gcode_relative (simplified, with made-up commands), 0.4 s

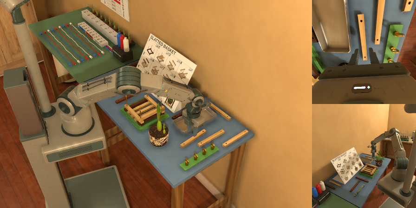R 592 -211 67, 0 0 -100, 34 -94 0, 30. Base. Camera 54 -1263 1298, 24 71 -66, 94 -33 -2

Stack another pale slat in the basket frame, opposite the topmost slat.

G91 G1 X-0.1 Y0.2 Z-41.9 A0.3 B0.2 C0.0 S30.0
